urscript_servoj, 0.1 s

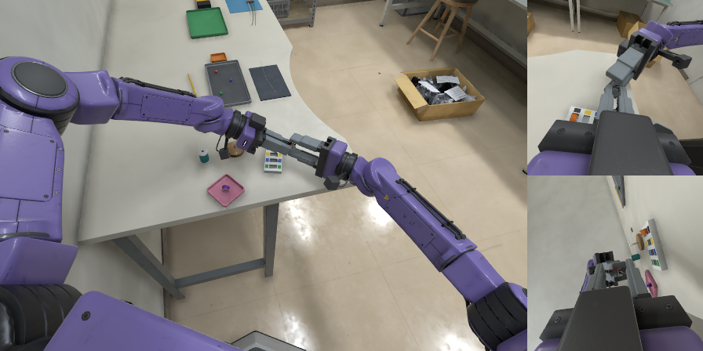R joints 51 16 112 63 -19 -41 6, 602 105 91, 21 98 -5, -12 -2 -99, 37. L joints 106 39 37 82 38 -49 -99, 592 129 89, 20 -87 -44, -95 -28 13, 11. Torso joints 724. Camera 119 24 630, 55 19 -81, 33 -95 0
servoj([0.8965, 0.2877, 1.9565, 1.1065, -0.3266, -0.7241, 0.1052]) # right
rq_move(156) # right
servoj([1.8478, 0.6870, 0.6511, 1.4317, 0.6559, -0.8592, -1.7192]) # left
rq_move(225) # left
set_torso([0.724])

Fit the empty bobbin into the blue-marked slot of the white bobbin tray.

servoj([0.8852, 0.3428, 1.9596, 1.1597, -0.3188, -0.7276, 0.1106]) # right
servoj([1.8836, 0.6694, 0.6183, 1.4491, 0.6303, -0.8296, -1.6997]) # left
rq_move(255) # left
